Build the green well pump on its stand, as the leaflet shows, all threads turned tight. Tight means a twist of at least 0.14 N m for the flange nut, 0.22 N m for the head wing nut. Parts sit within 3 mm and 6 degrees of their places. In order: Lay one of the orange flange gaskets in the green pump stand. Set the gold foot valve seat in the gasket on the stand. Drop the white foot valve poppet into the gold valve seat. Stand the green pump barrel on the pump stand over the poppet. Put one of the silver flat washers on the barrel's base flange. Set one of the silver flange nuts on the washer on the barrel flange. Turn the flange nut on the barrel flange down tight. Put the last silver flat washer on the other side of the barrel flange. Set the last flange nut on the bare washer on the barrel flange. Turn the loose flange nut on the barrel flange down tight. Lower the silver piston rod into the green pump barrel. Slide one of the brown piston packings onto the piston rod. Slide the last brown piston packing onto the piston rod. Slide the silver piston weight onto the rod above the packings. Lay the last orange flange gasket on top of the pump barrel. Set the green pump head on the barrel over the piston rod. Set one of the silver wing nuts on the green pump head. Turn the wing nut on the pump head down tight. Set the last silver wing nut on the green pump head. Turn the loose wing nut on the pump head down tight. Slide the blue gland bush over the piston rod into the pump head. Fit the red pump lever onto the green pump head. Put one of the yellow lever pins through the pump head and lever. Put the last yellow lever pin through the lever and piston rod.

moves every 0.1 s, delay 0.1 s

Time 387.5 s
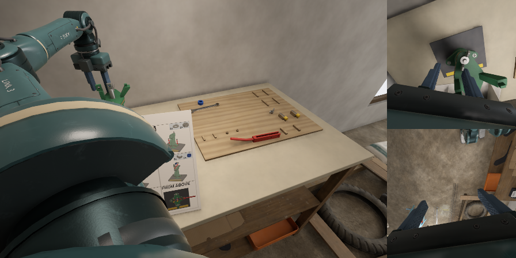C539 R622547199500600500441500581110e583500136 L414583405501600500599499484047e413533330 E554540

L489500504
L489500504
L489500504
hold
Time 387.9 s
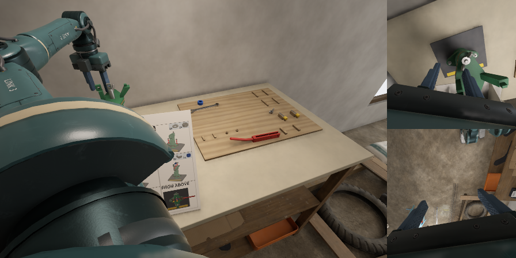C539 R622547199500600500441500581110e583500136 L413583405502600500598498483049e413533331 E554540

hold
hold
L498492500501498502500
L505482497501500502500
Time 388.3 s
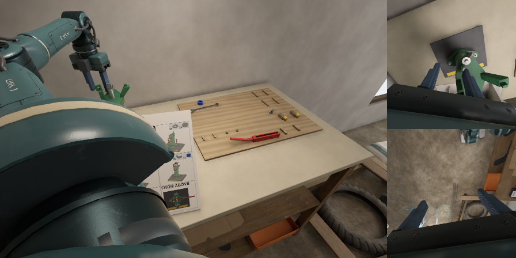C539 R622547199500600500441500581110e583500136 L413583405502600499598498482048e413533331 E554540

L508466497
L514456498502502500486
L531465498504506499500
L549482498505511499500
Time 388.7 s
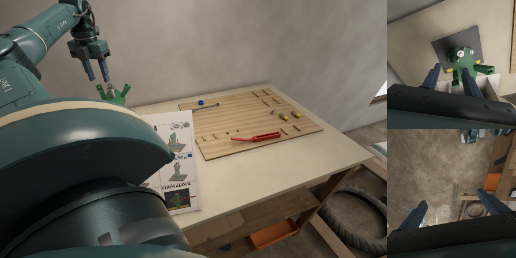C539 R622547199500600500441500581110e583500136 L418568404501600502598499480038e413531330 E554540

L560496498506513499500e499504499
L564504498506513498500e502506503
L563512497506513497500
L561518497505513497500
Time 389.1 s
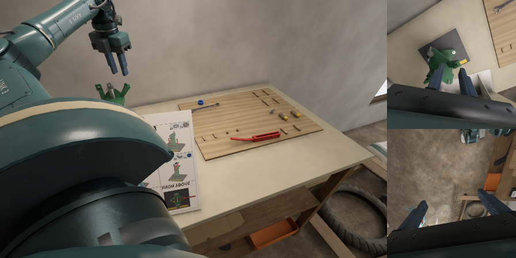C539 R622547199500600500441500581110e583500136 L442567403504599510593500463032e413533330 E554540

L558524497505513497500
L557528498505512496500
L556530497504512496500
L555530497504512496500
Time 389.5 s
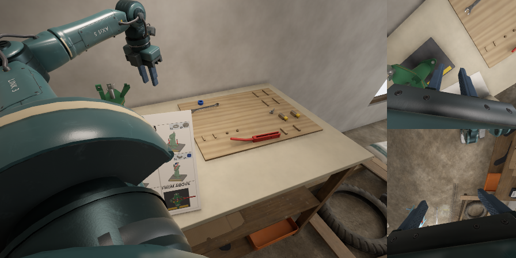C539 R622547199500600500441500581110e583500136 L467577402510598516585500447032e417534334 E554540

L556531497505512496500
L556531497505512496500
L556530497504512496500
L555530497504512496500
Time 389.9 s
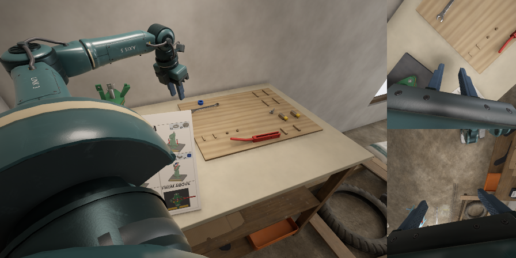C539 R622547199500600500441500581110e583500136 L490590401518596520574500433032e425538341 E554540

L554530497504512495500
L556530497504512495500
L555529497504511495500
L554529496504511495500
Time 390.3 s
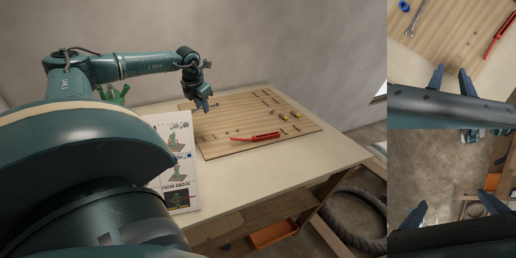C539 R622547199500600500441500581110e583500135 L513603400528594521561499421032e437544348 E554540

L549527496503511496500e532513511
L542522497502509496500e529512508
L532516499502507497500e522509505
L522513498501505498500e516508503
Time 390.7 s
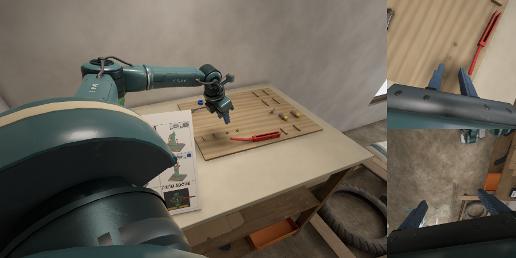C539 R622547199500600500441500581110e583500135 L533613399537591520549499413032e450550351 E554540

L512506499
hold
hold
hold
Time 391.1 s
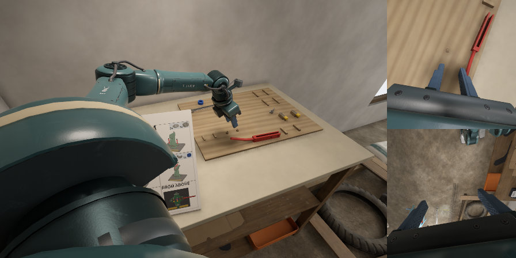C539 R622547199500600500441500581110e583500136 L538616398538590519547499412032e452550352 E554540

hold
B504498501
B512495504
L501500501 B521492507
L502501501500500500500 B530488510
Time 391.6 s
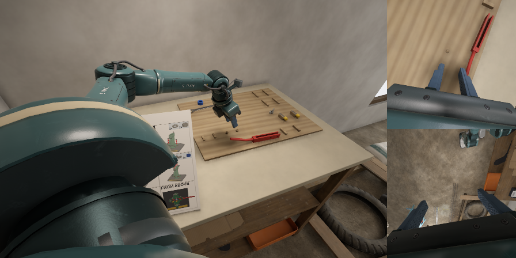C539 R623547199501600500441500581110e585500136 L538615398538590519547499412032e453550352 E554540

B538485512
B545482515
B550480517
B555478518
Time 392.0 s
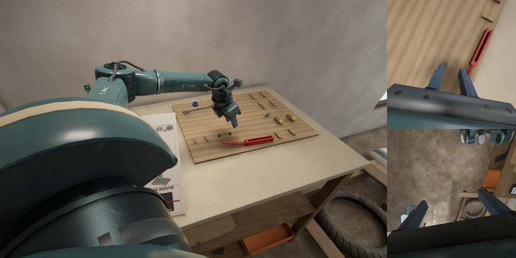C539 R622547199501600500441500581110e587500137 L538616399538590519547499412032e454550352 E554540

B560477520
B565475521
B566475522
B568474522
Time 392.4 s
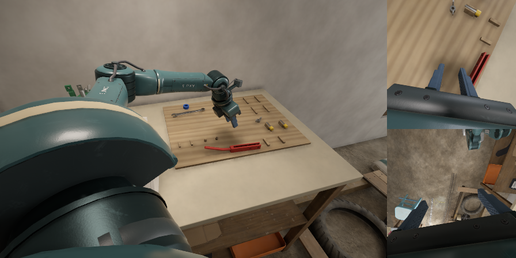C539 R622547199501600500441500581110e588500137 L538616398538590519547499412032e455550352 E554540

B567475522
B567474522
B563476521
B559477520
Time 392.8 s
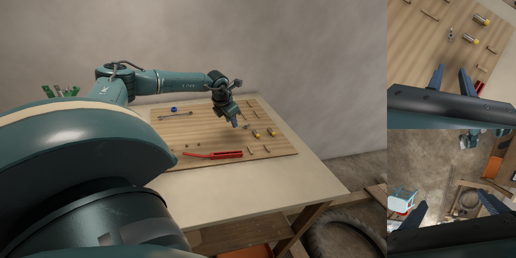C539 R622547199500600500441500581110e587500137 L537616398538590519547499412032e454550352 E554540

B554479518
B549480517
B542483514
B535486512
